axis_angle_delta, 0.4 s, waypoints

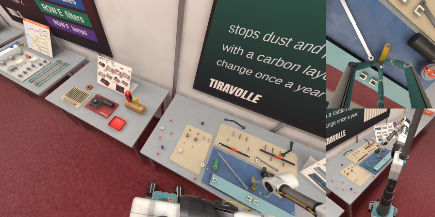R 228 -605 61, 0 0 -100, -26 -97 0, 11, tips 0 -10 199, 11 6 199, -10 6 199. Base. Camera 44 -4 1179, 55 8 -83, 13 -99 -1

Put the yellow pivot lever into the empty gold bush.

position: 0.0 0.0 0.0; gripper: 0.0; thumb: 0.0 0.5 -0.2; index: -0.6 -0.4 -0.1; middle: 0.6 -0.4 -0.2
base: 0.0 0.0 0.0
